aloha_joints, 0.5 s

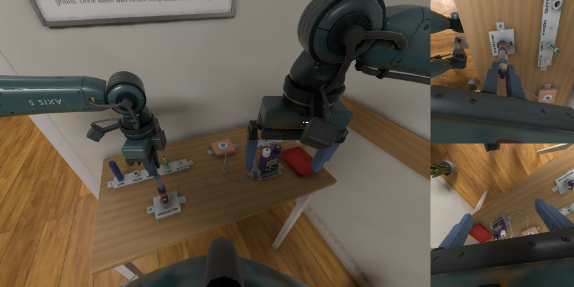R joints 106 39 -82 122 -69 98 -94, 334 -113 301, 0 0 -100, 0 100 0, 110. L joints 104 46 -105 115 -83 81 159, 407 170 187, 0 0 -100, 100 3 0, 15. Torso joints 411. Base. Camera 113 3 545, 74 2 -67, 3 -100 0
[1.815, 0.799, -1.832, 2.006, -1.450, 1.419, 2.780, 0.14, 1.857, 0.675, -1.437, 2.132, -1.212, 1.709, -1.644, 1.00, 0.411, 0.000, 0.000, 0.000]

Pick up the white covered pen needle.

[1.787, 0.802, -1.842, 2.004, -1.477, 1.391, 2.778, 0.09, 1.857, 0.675, -1.437, 2.132, -1.212, 1.709, -1.644, 1.00, 0.411, 0.000, 0.000, 0.000]
